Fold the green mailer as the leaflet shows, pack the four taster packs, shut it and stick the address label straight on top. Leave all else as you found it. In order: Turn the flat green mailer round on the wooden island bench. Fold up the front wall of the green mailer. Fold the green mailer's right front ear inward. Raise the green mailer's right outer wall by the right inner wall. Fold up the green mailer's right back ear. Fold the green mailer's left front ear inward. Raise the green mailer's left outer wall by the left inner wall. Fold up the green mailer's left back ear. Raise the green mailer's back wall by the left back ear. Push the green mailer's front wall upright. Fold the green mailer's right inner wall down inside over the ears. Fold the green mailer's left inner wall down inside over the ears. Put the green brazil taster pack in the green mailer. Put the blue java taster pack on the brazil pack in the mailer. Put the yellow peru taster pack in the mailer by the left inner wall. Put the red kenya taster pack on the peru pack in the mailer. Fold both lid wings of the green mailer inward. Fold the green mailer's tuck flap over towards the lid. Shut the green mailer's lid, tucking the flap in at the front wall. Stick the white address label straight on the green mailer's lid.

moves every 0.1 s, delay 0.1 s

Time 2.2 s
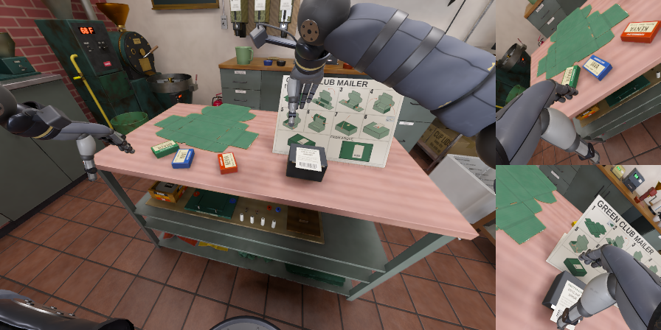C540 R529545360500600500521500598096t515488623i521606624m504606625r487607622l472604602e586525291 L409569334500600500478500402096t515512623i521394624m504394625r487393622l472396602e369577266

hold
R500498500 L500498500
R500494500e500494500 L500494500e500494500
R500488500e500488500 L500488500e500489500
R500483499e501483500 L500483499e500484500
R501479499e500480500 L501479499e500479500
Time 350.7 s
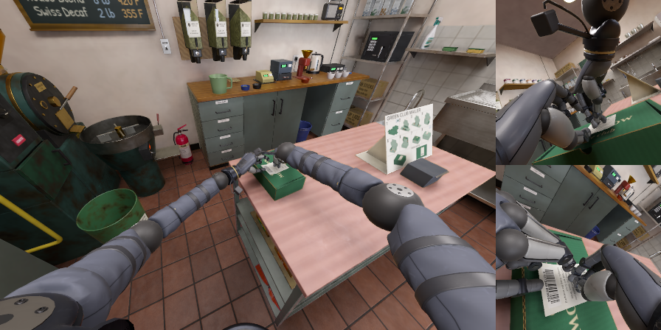C540 R533626400502598518512482598000t516553620i525553626m505542621r490543554l478543550e571570300 L518620394577547543466587465020t515477624i515430625m506456574r490460566l478461560e428611303

Rt497492502
Rt496492502i501502501l500499502
Rr500500501
Rt496492501 L500502503
Ri501503501
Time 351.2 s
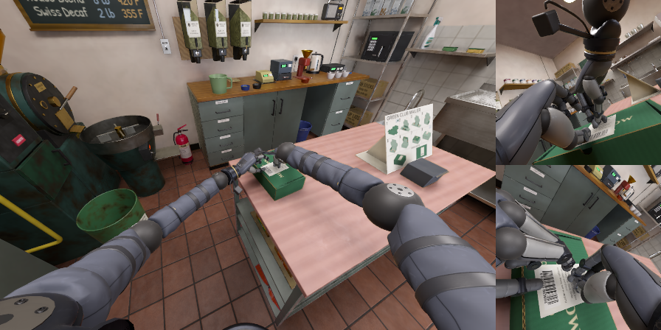C540 R533626400502598518512482598000t516551619i525552626m505541620r490542560l478540554e571570300 L518620394577547543466587465019t515477624i515430625m506456574r490460566l478461560e428611303

Rt495492501
hold
Ri502504501
Rm499510506
Ri502505501 L497499500
L491495497
Rt495493502 L483490497
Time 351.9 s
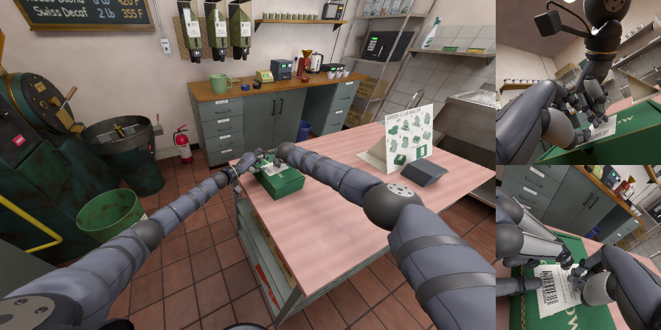C540 R533626400502598518512482598000t516550618i526552626m505540620r490542560l478540554e571570300 L517619394577547543466587465019t515477624i515430625m506456574r490460566l478461560e427611303

L475485501
L471481513
L471478527500500500500
R497505500 L476479533
R494504498t495493502 L480482530
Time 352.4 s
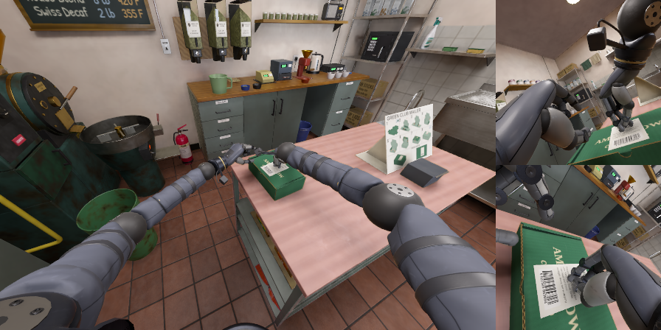C540 R533626400502598518512482598000t516549618i526553626m505541620r490542560l478540554e572570300 L504609401577547543466587465019t515477624i515430625m506456574r490460566l478461560e418604305

R490503496 L487489521
R488503494m499508505 L494495510
R487503494i500500501
R487503493i499498500
R487503493i498497499
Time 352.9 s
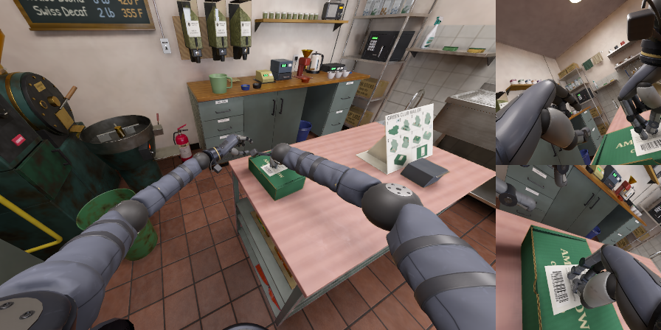C540 R528626398502598518512482598000t516547618i527557627m504546624r490542560l478540554e571570300 L499605407577547543466587465019t515477624i515430625m506456574r490460566l478461560e419598310

R487503494500500500500
R487503494i498498499
R487503493e497497501
R491502494i499499499e498498501
R495502497e499499500
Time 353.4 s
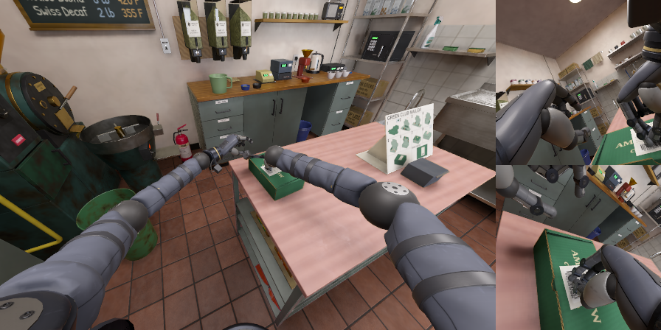C540 R522626394502598518512482598000t515546618i524554626m504546624r490542560l478540554e569569300 L499605407577547543466587465019t515477624i515430625m506456574r490460566l478461560e419598310

Re499501500
hold
Ri499499499
Rm500503501
Ri500498500
Ri500498500 L500500499
Rt495497502
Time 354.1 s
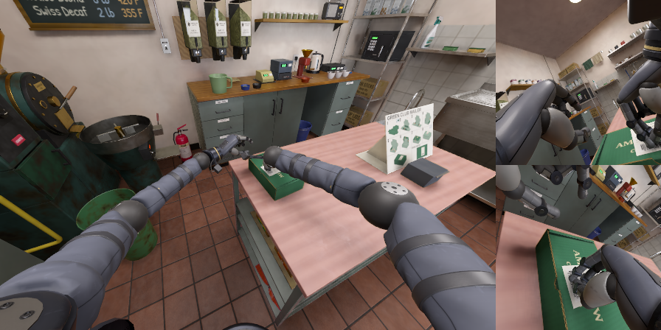C540 R521626394502598518512482598000t515546618i524553625m504547624r490542560l478540554e569569300 L499605407577547543466587465019t515477624i515430625m506456574r490460566l478461560e419598310

Rt495485503i500497500m500504503r500499506l501499505
Rt495486503
hold
R500501500t497491501i500507500m500514502l500500501 Lt500505500i499495500
R501492501t500484501i500518500m501527501 Lt500513500i499487500
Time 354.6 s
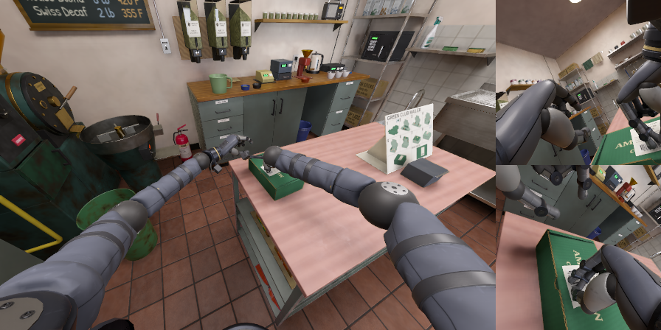C540 R521626394502598518512482598000t511534621i524550626m504548625r490541566l479539559e569569301 L499605407577547543466587465020t515477624i515429625m506456574r490460566l478461560e419598310

R502481500t503475501i500526500m502537499 Li500487500
R507472493500502500500t503476501i500525500 Lt500508500i500492500
R512470484500504500500t502487501i499517500m501511500
R517473476500505500500t500496501e530482494
R521477470500506500500t500501501e534483491
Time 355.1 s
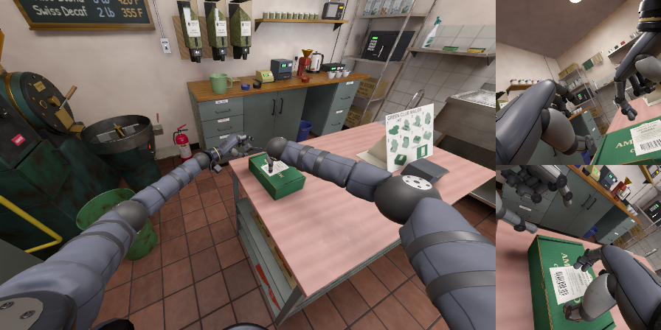C540 R525614389503598518516482597062t514507623i524583626m506586625r490541566l479539559e575564300 L499605407577547543466587465039t514490624i515416626m506456574r490460566l478461560e419598310

R524480466499507500500m500499500e534486489
R523480466499508500500t501501501e531487488
R519483472499507500500
R514488479499505500500t501501500
R508493489t501501500
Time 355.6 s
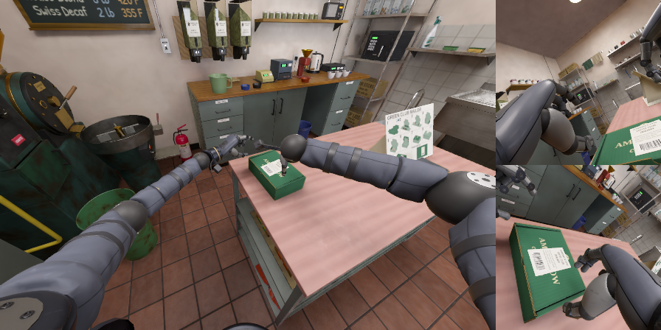C540 R536604373505598517528482594061t514508624i523584626m506585626r490541566l479539559e592556294 L499605407577547543466587465040t514490624i515416626m506456574r490460566l478461560e419598310

hold
hold
hold
hold
R500500499 L500500499
